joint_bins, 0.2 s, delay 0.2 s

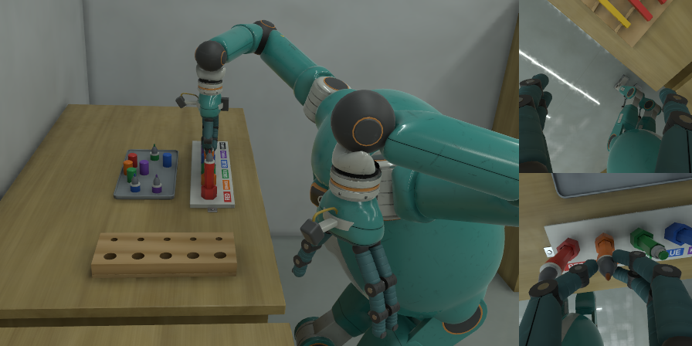R joints 132 95 -84 132 110 -90 161, 385 -259 118, 0 -4 -100, -10 -99 4, 15, tips 0 -17 145, 12 16 146, -12 15 146. L joints 111 147 -62 120 -59 105 -49, 239 498 215, 0 0 -100, 57 -82 0, 126, tips 0 75 145, 12 -74 147, -12 -74 147. Torso joints 345. Base. Camera 434 1098 653, -12 -91 -40, -99 11 5

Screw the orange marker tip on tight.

128 128 128 128 128 128 129 1 128 124 130 128 131 129 128 132 129 128 128 128 128 128 128 128 255 128 128 128 128 128 128 128 128 128 128 128 128 128
